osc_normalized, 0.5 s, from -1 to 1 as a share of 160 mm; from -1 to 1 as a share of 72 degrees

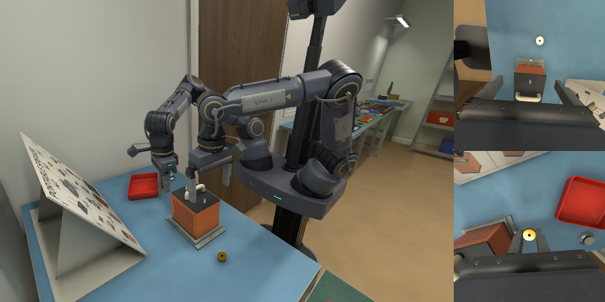R 553 -167 92, 0 0 -100, -19 -98 0, 25. L 527 32 171, 0 1 -100, 100 -1 0, 110. Base. Camera 859 395 499, -67 -63 -40, -70 71 6

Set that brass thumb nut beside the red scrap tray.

[0.023, -0.086, -0.411, -0.003, 0.000, -0.106, 0.62, 0.014, -0.358, -0.014, 0.000, 0.000, 0.000, -1.00, 0.000, 0.000, 0.000]
